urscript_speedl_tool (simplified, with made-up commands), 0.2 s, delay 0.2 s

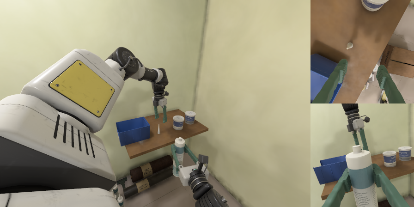R 111 418 448, -22 1 98, 98 0 22, 37. L 39 438 758, 8 100 4, 68 -3 -73, 64. Camera 604, 0 39 92, 100 0 0

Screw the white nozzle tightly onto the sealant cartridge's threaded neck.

right: speedl(in_tool([0.000, 0.000, 0.000, 0.00, 0.00, 0.00]), a=5)
right: rq_move(197)
left: speedl(in_tool([0.050, -0.076, 0.072, 0.03, -0.15, -0.13]), a=5)
left: rq_move(152)
